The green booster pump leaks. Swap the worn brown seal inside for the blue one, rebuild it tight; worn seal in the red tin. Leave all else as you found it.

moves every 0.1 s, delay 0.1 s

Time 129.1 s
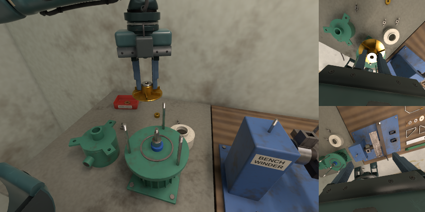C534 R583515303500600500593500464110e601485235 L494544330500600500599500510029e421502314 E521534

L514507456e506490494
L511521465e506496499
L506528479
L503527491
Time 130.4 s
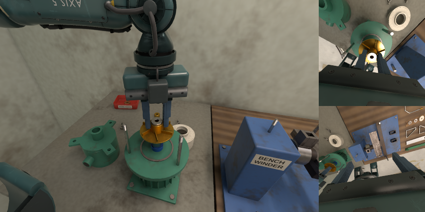C535 R583515303500600500593500464110e601485234 L500558311500600500599500510029e424501314 E521534

L499506500
hold
hold
hold
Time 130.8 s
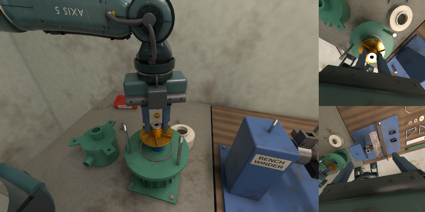C535 R583515303500600500593500464110e601485234 L500560311500600500599500510029e424502314 E521534

hold
L500506500
L500513500e502501501
L500513500
L500509500500500500517
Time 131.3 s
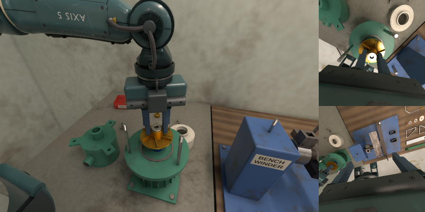C534 R583515303500600500593500464110e601485235 L500563312500600500599500510029e424502315 E521534

L500505500
hold
hold
L500498499
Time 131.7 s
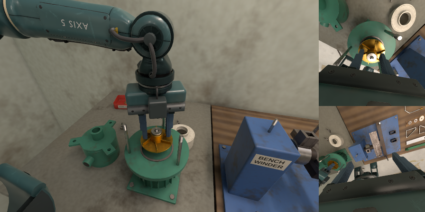C534 R583515303500600500593500464110e601485235 L500566312500600500599500510046e424503315 E521534

L500488499
L500475500500499500500
L500462503500494500500
L500455507500488500500e500484487
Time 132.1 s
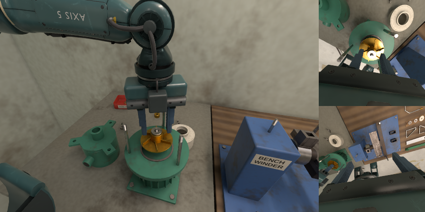C534 R583515303500600500593500464110e601485235 L500561311500600500599500511046e424501314 E521534

L499462517500485500500
L499476528500484500497
L499496539500483501500
L500512545500482501500e507506508
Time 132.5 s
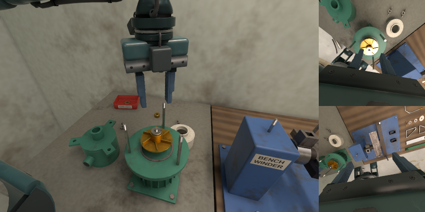C534 R583515303500600500593500464110e601485235 L499545319501600500595499531045e424497311 E521534

L500523546500481500500e506509510
L499529544500480499500e506511511
L499533542500480500500
L500534541501480500500
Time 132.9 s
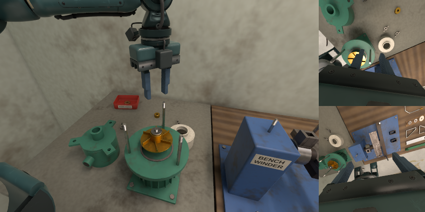C534 R583515303500600500593500464110e601485235 L499553338500600499583500556043e427501315 E521534

L500535540501480500500
L499535539501481500500
L499536539500481500500
L500536539500480500500e516516512
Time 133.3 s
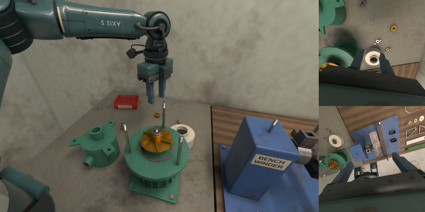C534 R583515303500600500593500464110e601485235 L499568355500600500563501578043e432507321 E521534

L500537538501480500500e518517512
L500537537501481499500e518519512
L500539536501481499500e518524513
L500538532501481500500e516530513
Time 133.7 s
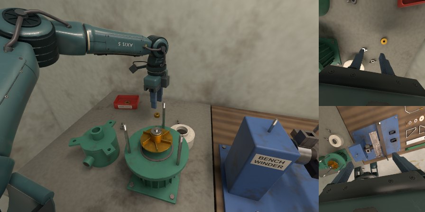C534 R583515303500600500593500464110e601485235 L499584371500600499538501593043e439515326 E521534

L500533523500485500500e513528510
L500527514500489500500
L501514506501494499500
hold
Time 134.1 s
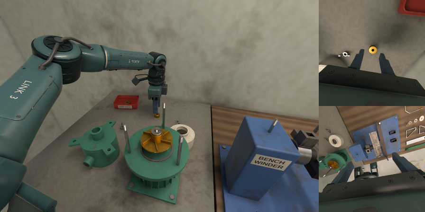C535 R583515303500600500593500464110e601485234 L499598381500600499516501599043e446526330 E521534

hold
hold
L500515501
L500528501
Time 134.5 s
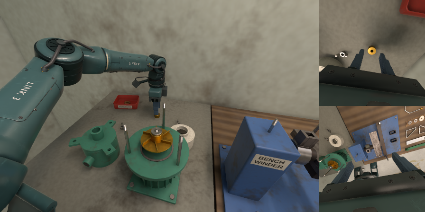C534 R583515303500600500593500464110e601485235 L499600382500600500514500599043e445527331 E521534

L500525500
L500511500
hold
L500502500
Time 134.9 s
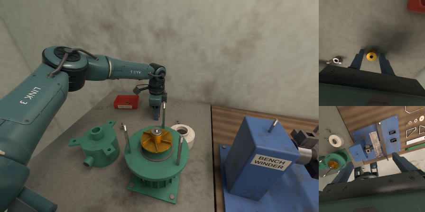C534 R583515303500600500593500464110e601485235 L499608382500600500514500599043e446531332 E521534

L500502500500500501460
L500502500500500500460
L500502501500500500460
hold
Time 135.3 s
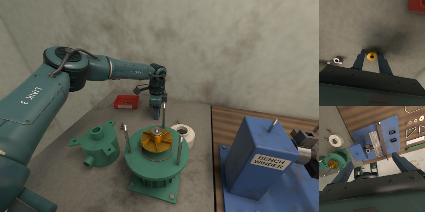C534 R583515303500600500593500464110e601485235 L499608382500600500514500599031e447531332 E521534

L500502500
hold
L500500500
L500490500500497500500
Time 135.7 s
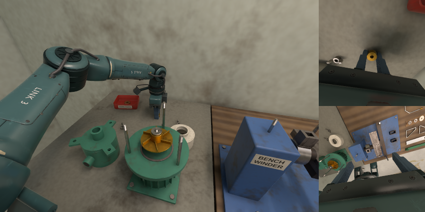C534 R583515303500600500593500464110e601485235 L499608382500600500514500599026e447531332 E521534

L500475499500494500500
L500460497500489500500
L500452494500485500500
L500449490500483500500
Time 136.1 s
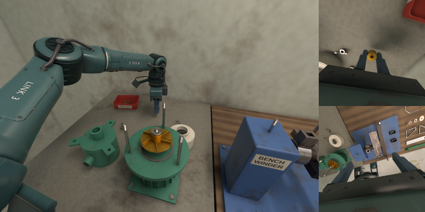C534 R583515303500600500593500464110e601485235 L499596381500600500502500600026e445526331 E521534

L500448485500482500500e492470489
L500450480499481500500e492469487
L500454476499482500500
L501458470500482500500
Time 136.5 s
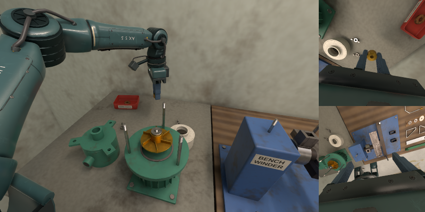C534 R583515303500600500593500464110e601485235 L499575374500600500475500597026e442514326 E521534

L501461465500482500500
L501465460499482500500
L501470458499482500500
L501475455499482500500e486477479
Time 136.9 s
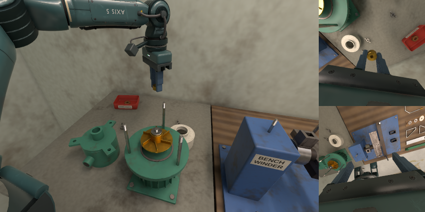C534 R583515303500600500593500464110e601485235 L499558359500600500451500587026e436503319 E521534

L501478452500482500500
L501482450500482500500
L501486450499482500500
L501491449499482500500
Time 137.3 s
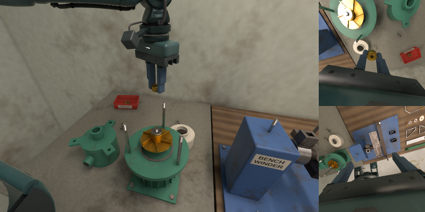C534 R583515303500600500593500464110e601485235 L499549338500600501429499571026e430494310 E521534

L501496448499482500500e490492487
L501505451499482500500
L501516458499483500500e495498495
L501523473499486500500e498504503
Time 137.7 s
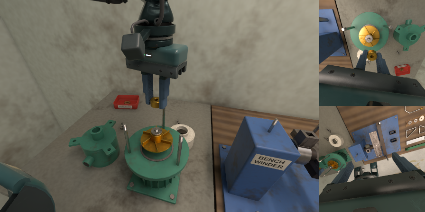C534 R583515303500600500593500464110e601485235 L499549317500600500413499550026e426489304 E521534

L501524487499489499500e499506507
L501516496499494499500e500504505
L500506499500498500500
hold
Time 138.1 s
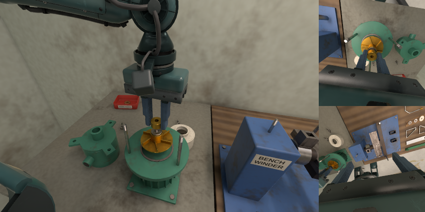C535 R583515303500600500593500464110e601485235 L500557311500600500407500538026e425491305 E521534

hold
L500502501
L500504501
L500506501
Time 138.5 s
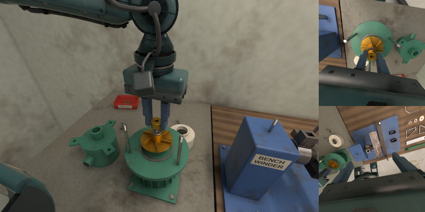C534 R583515303500600500593500464110e601485235 L500558312500600500407500538026e425491305 E521534

L500506500
L500506500
L500504500500502500500
L500502500500512500500
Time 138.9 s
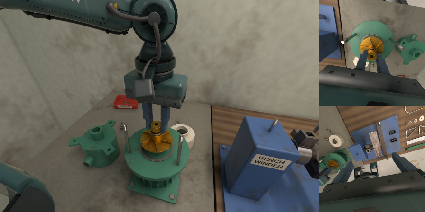C534 R583515303500600500593500464110e601485235 L500560312500600500407500538026e425492306 E521534

L500502500500522500500
L500502500500527500500
L500502500500527500500
L500500500500518500500
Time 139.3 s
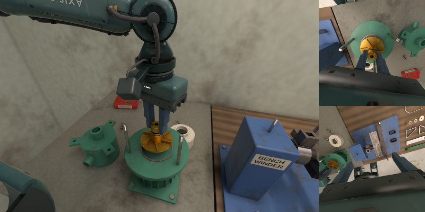C534 R583515303500600500593500464110e601485235 L500560312500600500423500564026e425494308 E521534

L500497500
hold
hold
L500497500501500500514
hold
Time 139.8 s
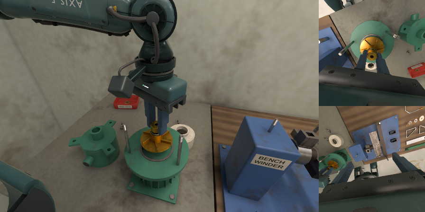C535 R583515302500600500593500464110e601485235 L500560312500600500430500572026e425496310 E521534

hold
hold
L498501500
L491502498
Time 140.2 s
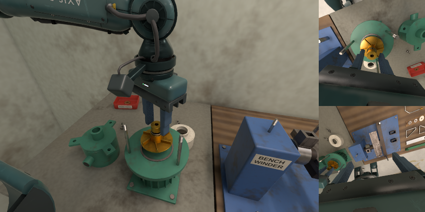C534 R583515303500600500593500464110e601485235 L500559312500600501430500572040e425495309 E521534

L484502497e484503495
L482502500e483504494
L484501503
L485501510
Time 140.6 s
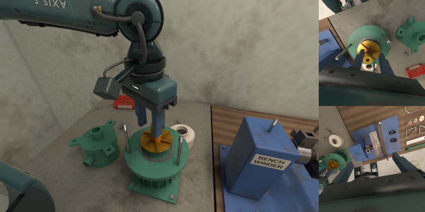C534 R583515303500600500593500464110e601485235 L495560311501600500431500572041e419496308 E521534

L488501515500500500500
L496500517
L503500517
L510500516
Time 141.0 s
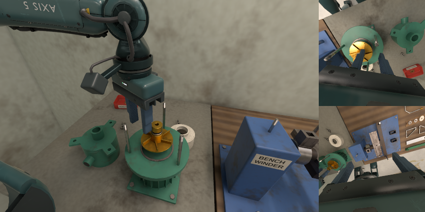C534 R583514303500600500593500464110e601485235 L490560315500600499431500573039e415500308 E521534

L515500514
L516499510
L516499507
L516499500
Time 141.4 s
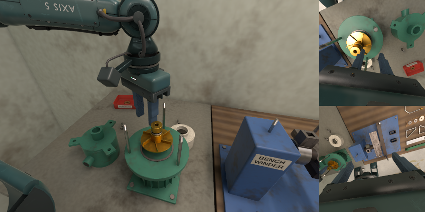C535 R583515303500600500593500464110e601485235 L494560320499600500431500572039e419499310 E521534

L516499493
L513499487
L508499484e507492497
L500499483
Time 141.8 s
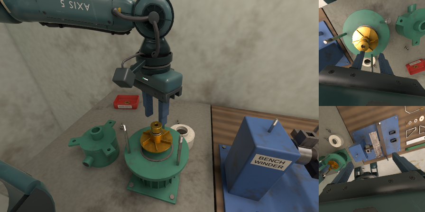C535 R583515302500600500593500464110e601485234 L500560319500600501431500572039e424497311 E521534

L492500483
L486500485
L485500489
L484500494
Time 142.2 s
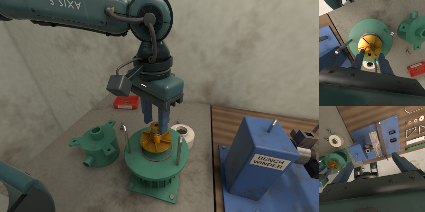C534 R583515303500600500593500464110e601485235 L498560313501600500431500572041e423496309 E521534

L484500499
L483500507
L486500513
L494500516
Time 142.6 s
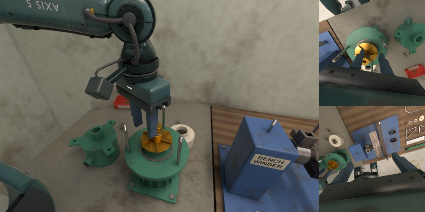C534 R583515303500600500593500464110e601485235 L492560312500600500431501573040e417498308 E521534

L500500516
L507500517
L513500515
L516500511e515494503
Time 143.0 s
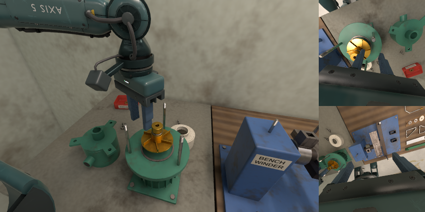C534 R583515303500600500593500464110e601485234 L491560318500600499431500573039e416500309 E521534

L515500508
L516500502
L516499495
L514499489
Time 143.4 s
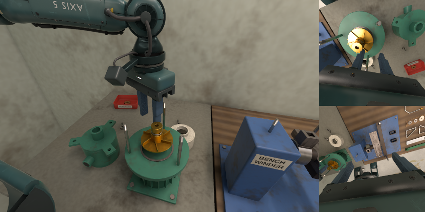C535 R583515302500600500593500464110e601485234 L496560321500600500431500572039e422498310 E521534

L510499486
L502500484
L494500483
L488500484
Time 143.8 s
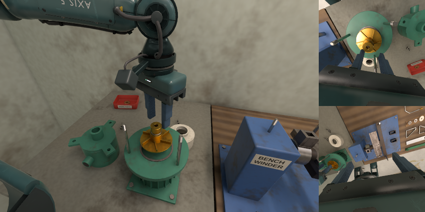C535 R583515302500600500593500464110e600485234 L501560317501600501431500572040e425496310 E521534

L485500488
L485500492
L483501496
L482501503
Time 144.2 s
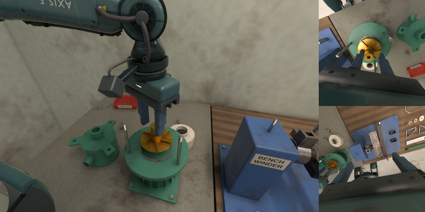C534 R583515303500600500593500464110e600485235 L496560311501600500431501572041e420497309 E521534

L484501511
L490500516
L496500517
L504500517
